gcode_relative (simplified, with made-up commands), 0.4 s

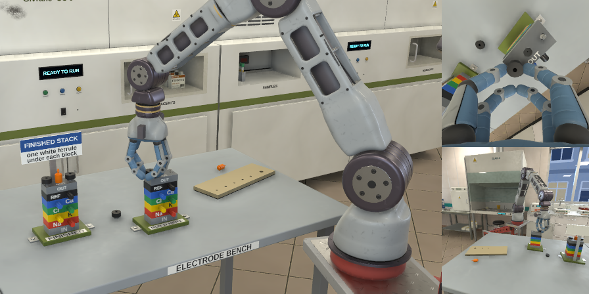R 714 -350 153, 1 0 -100, -88 47 -1, 21, tips 19 -19 147, 18 19 147, -18 8 143, -18 -7 143. Base. Camera 900 1036 699, -24 -91 -32, -97 25 3

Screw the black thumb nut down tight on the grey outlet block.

G91 G1 X-9.3 Y1.7 Z0.2 A0.0 B0.0 C28.8 S28.5
M100 (thumb) 0.0 -4.8 0.2
M100 (index) 0.0 4.7 0.2
M100 (middle) 0.0 6.4 1.4
M100 (ring) 0.0 -7.3 1.7
